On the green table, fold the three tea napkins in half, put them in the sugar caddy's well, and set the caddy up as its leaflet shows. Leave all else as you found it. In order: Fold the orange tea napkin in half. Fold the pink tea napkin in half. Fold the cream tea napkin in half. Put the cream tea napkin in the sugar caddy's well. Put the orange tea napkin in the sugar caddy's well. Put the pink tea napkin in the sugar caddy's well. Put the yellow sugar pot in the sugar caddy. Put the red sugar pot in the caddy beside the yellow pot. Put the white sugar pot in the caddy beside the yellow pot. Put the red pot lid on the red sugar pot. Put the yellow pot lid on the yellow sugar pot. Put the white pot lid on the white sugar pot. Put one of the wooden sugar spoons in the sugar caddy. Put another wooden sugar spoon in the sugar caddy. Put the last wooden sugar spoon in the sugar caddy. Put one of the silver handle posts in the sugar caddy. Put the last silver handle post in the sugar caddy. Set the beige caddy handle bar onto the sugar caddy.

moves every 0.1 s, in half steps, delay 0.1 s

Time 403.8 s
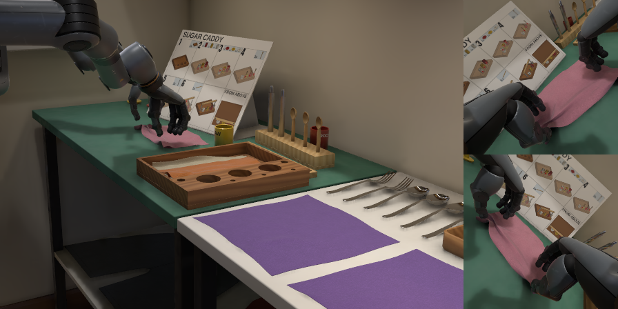C516 R460599653500600500572501569020t517531622i525566624m506568624r486568621e427524551 L440602692497600499408497461033t517477623i526429625m506428625r485428621e349495691

R500528498t500491502i500504501m500501500 L500528498t500504501i500497501
R500520500m500501501 L500522500
R500512500 L500512500
R498506500
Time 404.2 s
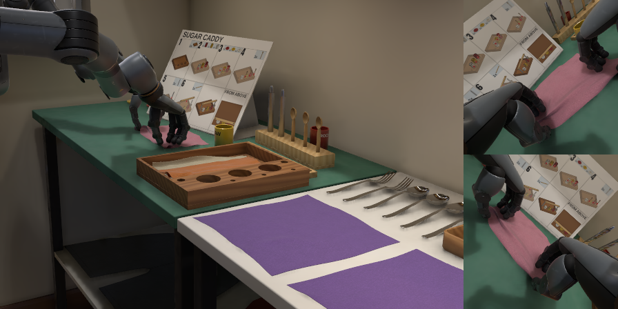C516 R460605653498600499572502569022t517529623i525566624m506567624r486568621e426530551 L440608692497600499408497461030t517476623i526430625m506429624r485428621e353498694

hold
L500500500
hold
hold
R500502500 L500502498
